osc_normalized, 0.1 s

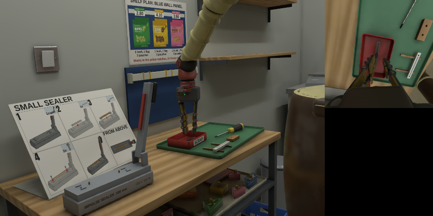R 776 13 71, -1 0 -100, -74 -68 1, 25. Camera -318 636 380, 90 -41 -17, -42 -90 -5

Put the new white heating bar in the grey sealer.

[-0.026, -0.013, 0.002, 0.000, -0.001, 0.114, 0.62]
